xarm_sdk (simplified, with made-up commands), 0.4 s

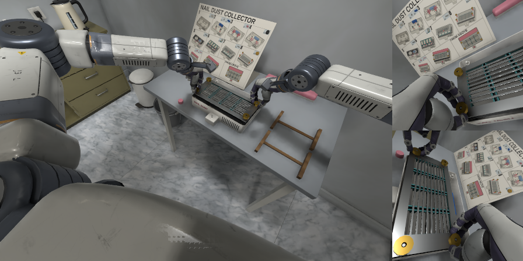R 622 -24 92, 0 0 -100, 76 65 0, 17, tips 12 30 124, 25 61 125, 6 62 125, -10 41 57, -21 40 52. L 608 236 93, 0 0 -100, -100 0 0, 17, tips 16 -30 124, 24 -63 125, 6 -61 125, -10 -41 58, -22 -41 52. Base. Head 23 54. Camera 117 29 520, 54 23 -81, 39 -92 0
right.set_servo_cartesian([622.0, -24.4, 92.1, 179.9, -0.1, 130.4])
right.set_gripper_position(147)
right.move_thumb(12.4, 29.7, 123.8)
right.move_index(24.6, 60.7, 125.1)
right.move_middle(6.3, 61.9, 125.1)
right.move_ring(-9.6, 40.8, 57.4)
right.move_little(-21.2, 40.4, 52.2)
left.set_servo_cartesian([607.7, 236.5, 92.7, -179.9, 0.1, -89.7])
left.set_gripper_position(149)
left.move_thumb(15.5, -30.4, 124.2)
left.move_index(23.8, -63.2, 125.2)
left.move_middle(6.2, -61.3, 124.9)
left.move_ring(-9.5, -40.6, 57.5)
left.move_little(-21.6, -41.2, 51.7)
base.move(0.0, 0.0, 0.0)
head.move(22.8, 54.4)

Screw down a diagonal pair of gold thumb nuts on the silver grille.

right.set_servo_cartesian([623.0, -25.5, 90.6, 179.9, 0.0, 127.3])
right.set_gripper_position(15)
right.move_thumb(17.6, 40.5, 120.9)
right.move_index(23.0, 54.5, 123.3)
right.move_middle(6.2, 56.7, 123.0)
right.move_ring(-10.0, 43.0, 56.0)
right.move_little(-21.4, 41.8, 50.9)
left.set_servo_cartesian([607.5, 236.1, 92.6, -179.8, 0.1, -92.8])
left.set_gripper_position(17)
left.move_thumb(15.5, -37.3, 122.2)
left.move_index(22.7, -58.2, 123.6)
left.move_middle(6.2, -59.4, 123.9)
left.move_ring(-10.5, -43.2, 55.4)
left.move_little(-21.5, -41.5, 51.0)
base.move(0.0, 0.1, 0.0)
